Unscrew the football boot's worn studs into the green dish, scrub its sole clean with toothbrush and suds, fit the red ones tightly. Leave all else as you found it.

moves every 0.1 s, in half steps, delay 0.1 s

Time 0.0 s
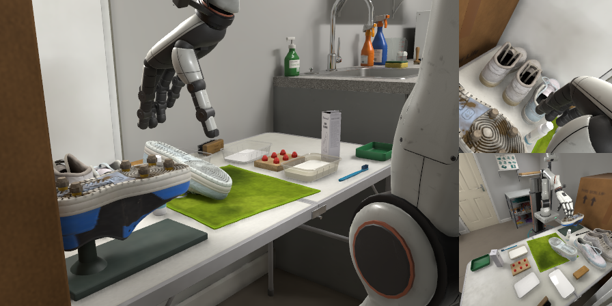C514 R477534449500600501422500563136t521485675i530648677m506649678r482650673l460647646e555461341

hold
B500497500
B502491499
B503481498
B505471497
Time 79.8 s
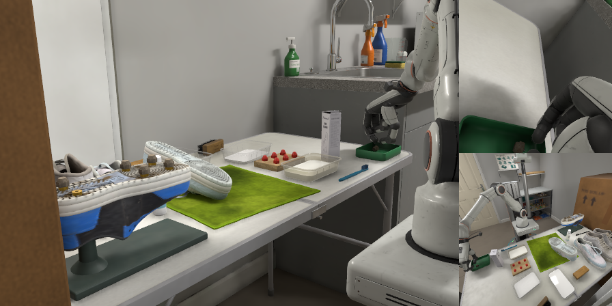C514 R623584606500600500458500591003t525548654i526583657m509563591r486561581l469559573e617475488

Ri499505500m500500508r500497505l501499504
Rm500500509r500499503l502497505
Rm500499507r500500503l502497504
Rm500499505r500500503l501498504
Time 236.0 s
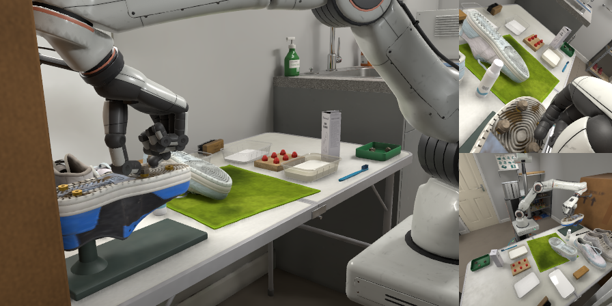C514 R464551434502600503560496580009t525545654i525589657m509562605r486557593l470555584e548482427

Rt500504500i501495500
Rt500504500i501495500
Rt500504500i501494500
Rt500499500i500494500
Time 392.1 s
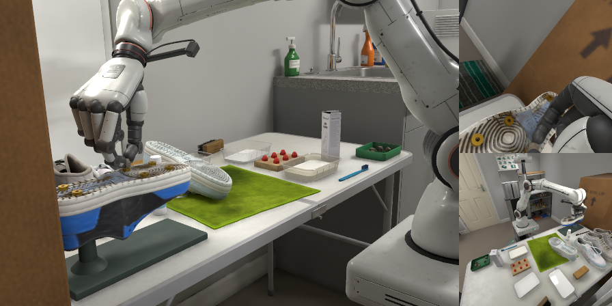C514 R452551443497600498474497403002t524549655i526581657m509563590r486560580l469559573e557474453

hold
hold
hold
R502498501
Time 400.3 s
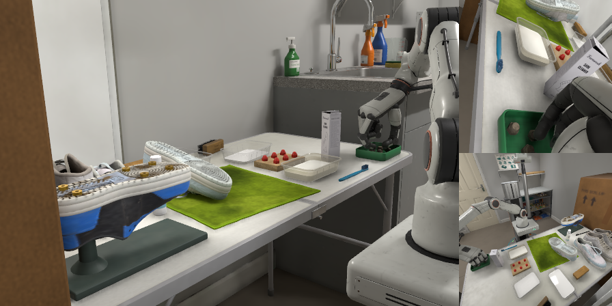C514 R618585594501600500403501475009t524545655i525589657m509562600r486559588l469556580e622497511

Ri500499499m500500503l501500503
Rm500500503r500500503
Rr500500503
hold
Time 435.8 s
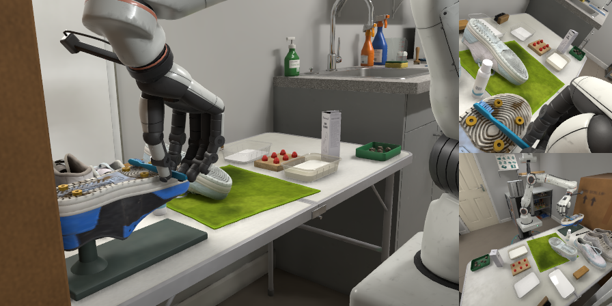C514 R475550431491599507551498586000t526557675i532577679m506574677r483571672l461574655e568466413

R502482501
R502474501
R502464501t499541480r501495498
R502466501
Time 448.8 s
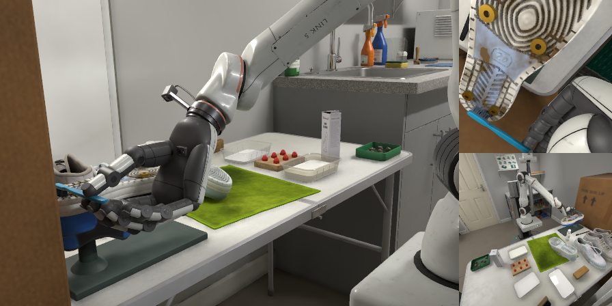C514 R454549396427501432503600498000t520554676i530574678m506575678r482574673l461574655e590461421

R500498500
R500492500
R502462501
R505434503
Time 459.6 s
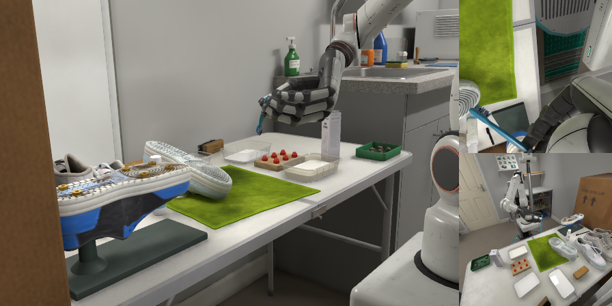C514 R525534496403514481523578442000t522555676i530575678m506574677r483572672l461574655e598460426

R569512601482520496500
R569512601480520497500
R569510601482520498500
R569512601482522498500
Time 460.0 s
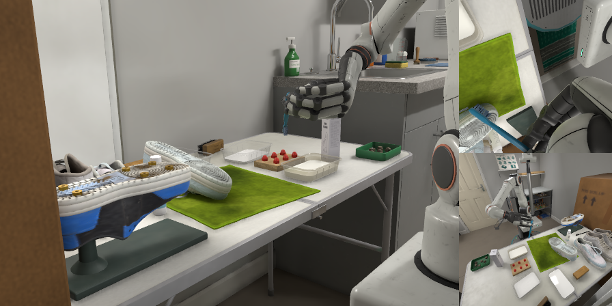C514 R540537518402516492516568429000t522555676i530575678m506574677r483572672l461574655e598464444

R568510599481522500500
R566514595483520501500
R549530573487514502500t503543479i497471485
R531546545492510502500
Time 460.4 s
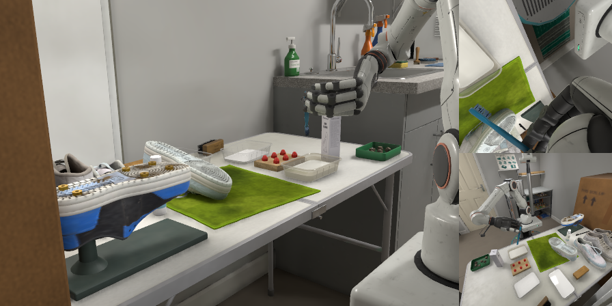C514 R555541541401516504506557418000t522555676i530575678m506574677r483572672l461574655e605473466

R515548521
R504540505
R501526498
hold
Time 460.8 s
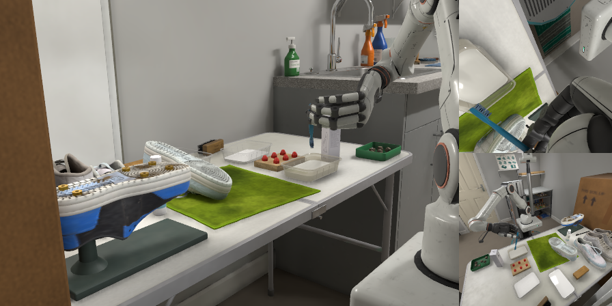C514 R557550544401515506504556417000t522555676i530575678m506574677r483572672l461574655e606477471

hold
hold
hold
R498498499
R498498496
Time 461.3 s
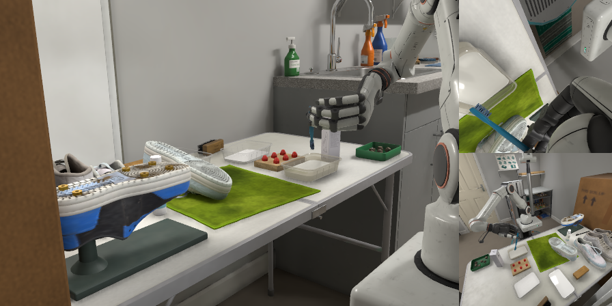C514 R557550544401516506504556417000t522555676i530575678m506574677r483572672l461574655e606477470

hold
hold
hold
R501522503
R501546506
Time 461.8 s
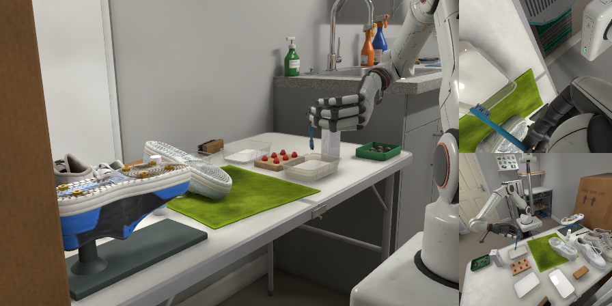C514 R557550544401516506504556417000t522555676i530575678m506574677r483572672l461574655e606477471

R501558506
R502554501
R501540498500502500500
R501522498
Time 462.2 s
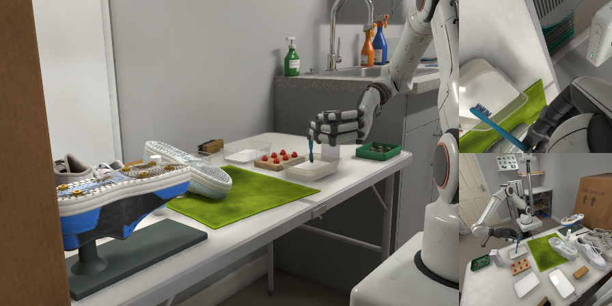C514 R557562545401515506504556417000t522555676i530575678m506574677r483572672l461574655e607481476

R501510498
hold
hold
R499492497
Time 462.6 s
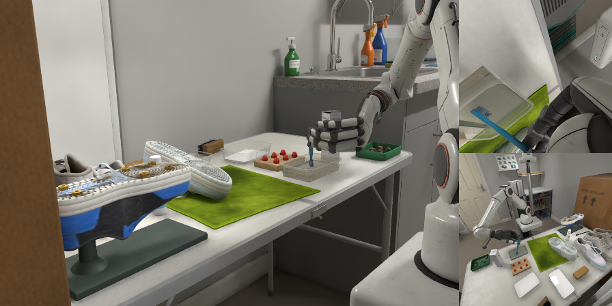C514 R557564545401515507503556417000t522555676i530575678m506574677r483572672l461574655e607481476

R499468497
R498440499
R499420497
R495412492503498499500
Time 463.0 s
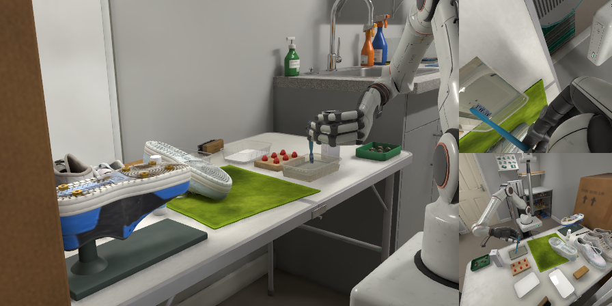C514 R557558545401515507503556417000t522555676i530575678m506574677r483572672l461574655e607479474

R484414473504494500500
R467420451509490501500
R450446425513484501500
R437470407516480501500
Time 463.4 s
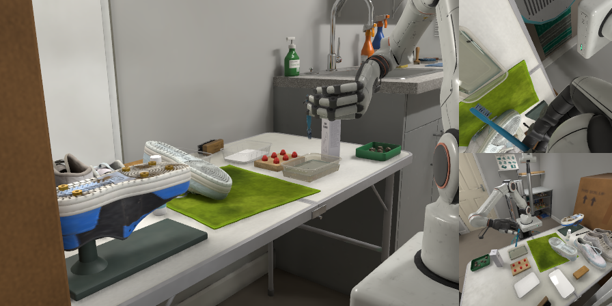C514 R554540539401516504506559419000t522555676i530575678m506574677r483572672l461574655e604472463

R431484399518478502500
R430488396518478504500
R432490397518478504500r501493497
R432490397518478504500
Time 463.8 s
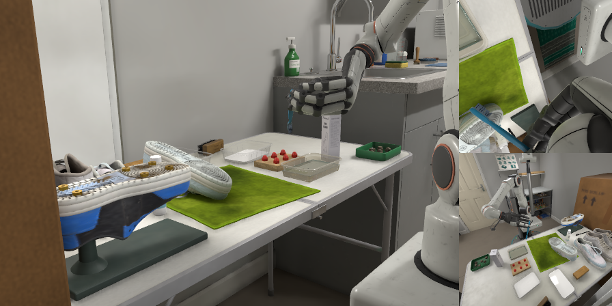C514 R539535518401515493516569430000t522555676i530575678m506574677r483572672l461574655e599464445

R432490397517476503500
R431490394517476506500
R432490397517478506500
R432488397516476508500
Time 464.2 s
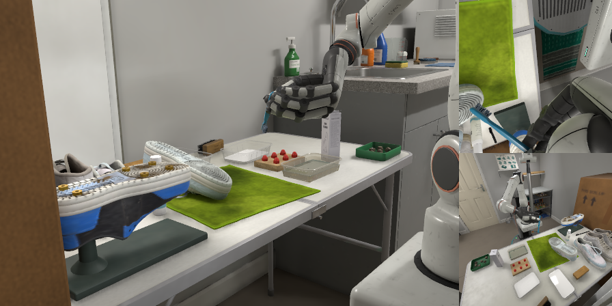C514 R522533492403513477524580445000t522555676i530575678m506575677r483572672l461574655e598460424

R432488397516476508500
R432490397515476509500
R432490397515478509500
R430490396516476512500
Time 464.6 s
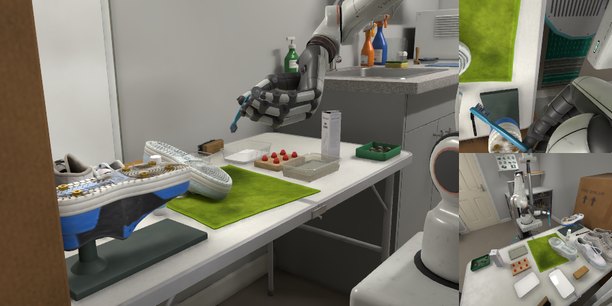C514 R507530469408510463526588460000t522555676i530575678m506575677r483572672l461574655e603460413

R431490399515476514500
R432492401513478513500
R432490401513478513500
R431490399512476515500
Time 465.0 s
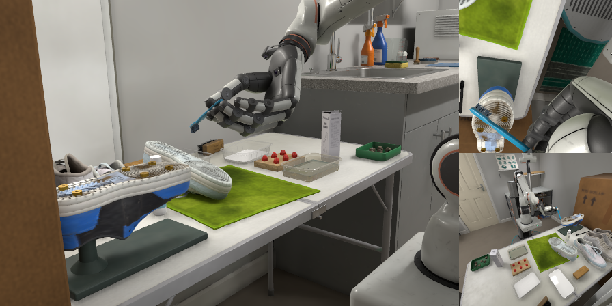C514 R492528447414507449523594474000t522555676i530575678m506575677r483572672l461574655e608461411

R430490396512476515500
R431490399509478515500
R432494401509478515500
R437504412509478515500
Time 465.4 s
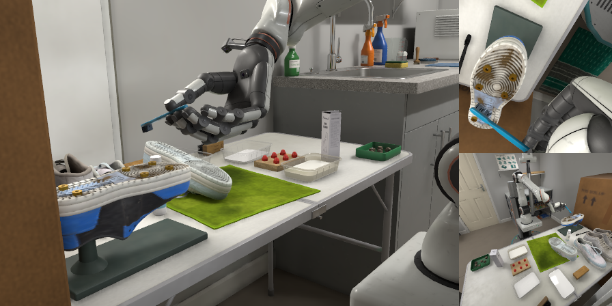C514 R478526426423503437517597485000t522555676i530575678m506575677r483572672l461574655e608461414

R459526442505486510500
R480546471501494506500
R495552492501498503500
R500544500
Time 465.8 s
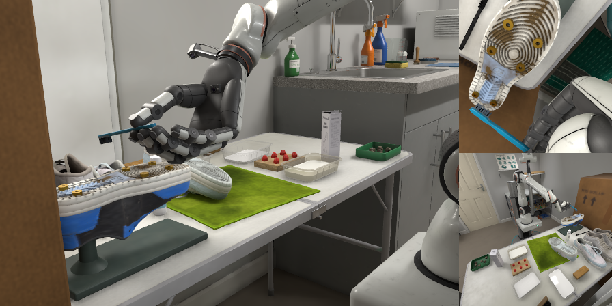C514 R469531412430501428511599491000t522555676i530575678m506575677r483572672l461574655e602460418

R502526501
hold
hold
hold
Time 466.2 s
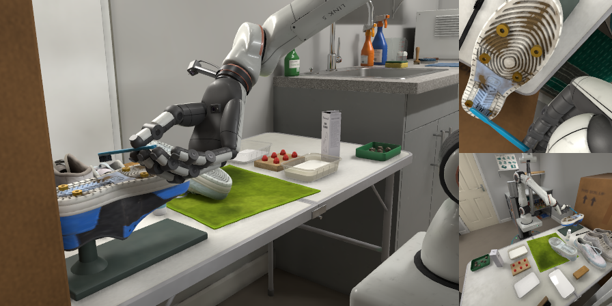C514 R469537412430500428510599491000t522555676i530575678m506575677r483572672l461574655e599460419

hold
hold
R503500502
hold
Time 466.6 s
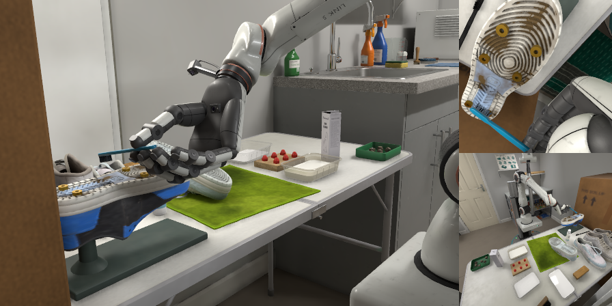C514 R469537412430501428510599491000t522555676i530575678m506575677r483572672l461574655e599460419

hold
R502498501
hold
R502502501
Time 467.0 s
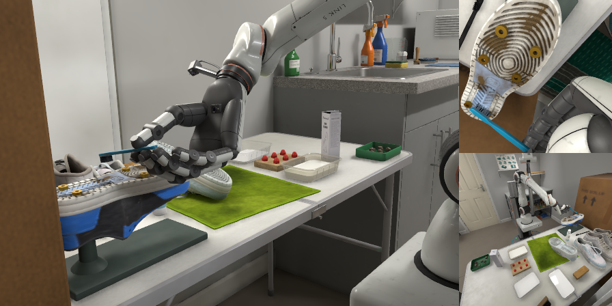C514 R469537412430501428510599491000t522555676i530575678m506575677r483572672l461574655e599460419

R502526501
R501550503498500499500
R497550505497500498500
R493532512494500494500
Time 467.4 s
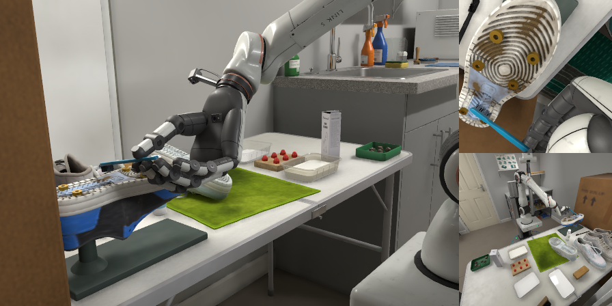C514 R469542412431501428511599491000t522555676i530575678m506574677r483572672l461574655e597460420

R479504522488500485500
R471486532482500480500
R491494511495500492500
R520514482510500511500r502489495
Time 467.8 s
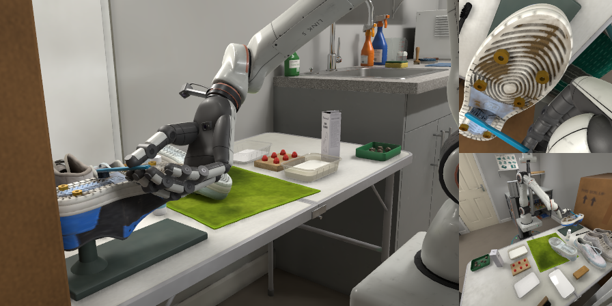C514 R465545417431500428519597482000t521554676i530574677m506575678r482575674l461574655e587461425

R537524466516502519500
R539526468519502519500
R536524468519500519500
R531522472517500515500
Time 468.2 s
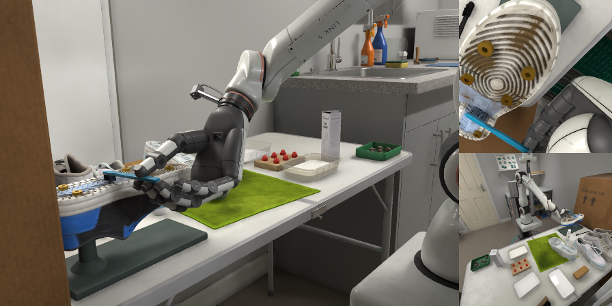C514 R471550411430500428505600495000t521554676i530574677m506575678r483575674l461574655e598460420

R508504495502500501500
R483484520488500485500
R468476532481498477500
R466474533480498476500
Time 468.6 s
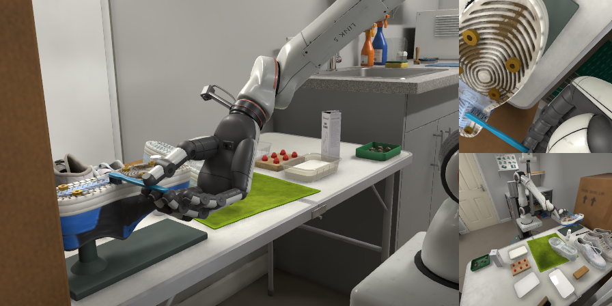C514 R471550410430500428504600496000t521554676i530574677m506575678r483575674l461574655e598460420

R465474535479500477500
R469476530481500481500
R495496509495500497500t505543479i498473486
R523516481509500512500
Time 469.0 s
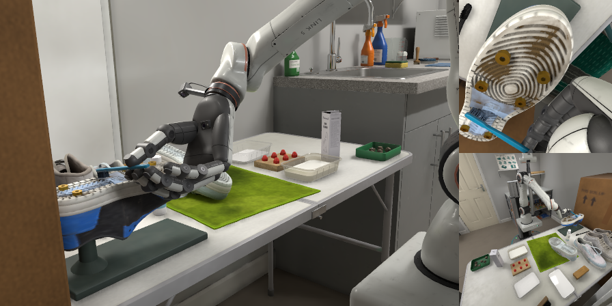C514 R464544417431501428520597483000t521554676i530574677m506575678r483575674l461574655e587461425

R537524466516500519500
R536526468519502519500
R536526468519500519500
R532522475517500515500i499474487
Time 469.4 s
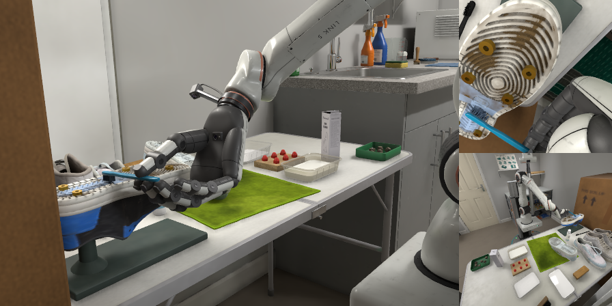C514 R470550410431500428505600495000t521554676i528574677m506575678r483575674l461574655e598460420

R509504496502500501500
R484484518486500484500
R468476532480500476500
R466474533480500476500
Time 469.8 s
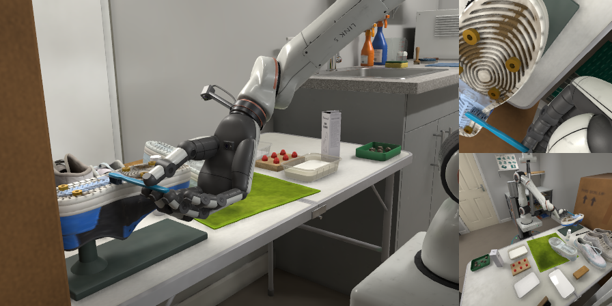C514 R472550410430500428504600496000t521554676i531574677m506575678r483575674l461574655e598460420

R465474535479500477500
R468476532481500481500
R493496507495500497500
R522516480510500511500
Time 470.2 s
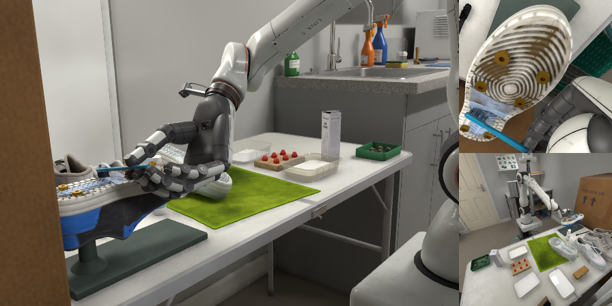C514 R464544417430501428519597483000t521554676i531573677m506575678r483575674l461574655e588461425

R536524468516500519500
R538526469518500520500t506544479r501488494
R536526468519500519500
R530520474517500515500
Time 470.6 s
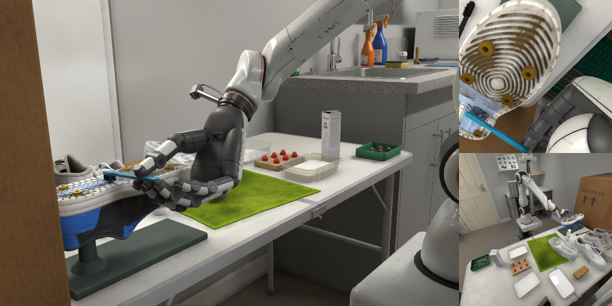C514 R471550411431500428505600495000t522554676i531574677m506575678r482575674l461574655e598460420

R502498501498500496500
R472478530480500478500
R472480530482498480500
hold
